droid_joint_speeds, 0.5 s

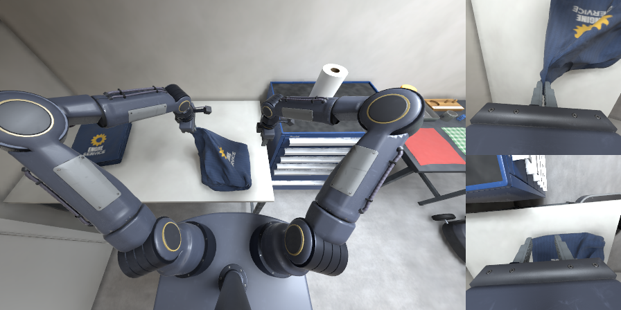R joints 12 43 31 94 -51 58 -47, 519 -149 986, 10 0 -99, -99 0 -10, 46. L joints 18 31 38 100 -56 53 -46, 530 179 1057, 32 0 -95, -95 0 -32, 4. Torso joints 587. Base. Head 0 57. Camera 43 0 1587, 54 0 -84, 0 -100 0

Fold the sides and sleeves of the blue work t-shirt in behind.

[0.00, 0.00, 0.00, 0.00, 0.00, 0.00, 0.00, 0.59, -0.02, -0.37, 0.12, 0.01, 0.14, 0.03, -0.05, 1.00, 0.000, 0.000, 0.000, 0.000, 0.00, 0.00]
